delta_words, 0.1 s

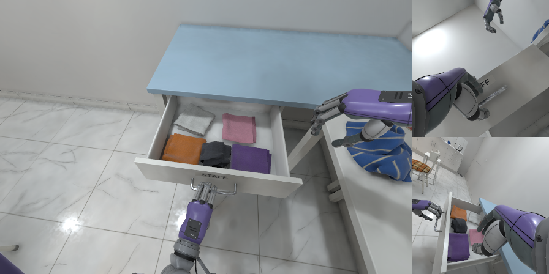R 256 294 215, -14 98 11, -77 -18 62, 30, tips 15 24 124, 21 69 125, 4 70 125, -12 70 121. L 14 535 163, 25 57 78, -18 82 -54, 40, tips 15 -20 124, 21 -74 125, 4 -75 125, -12 -75 122. Base. Head 9 54. Camera 1266, 0 81 58, 100 0 0

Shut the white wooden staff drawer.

R open 1t500500500i500500500m499500500r499499501 L right 4 down 7 away 10 tipaway 0 open 1t500500500i500500500m500501500r500500500
